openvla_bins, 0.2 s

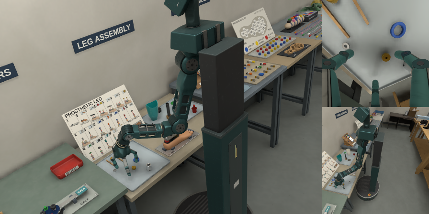R -183 328 1643, 21 85 47, 94 -4 -34, 107, tips 0 -66 152, 52 30 152, -52 30 152. Base. Camera 1119, -14 -86 -50

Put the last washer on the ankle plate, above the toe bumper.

125 129 129 128 128 128 154 128 133 128 123 125 128 133 125 128 128 128 128
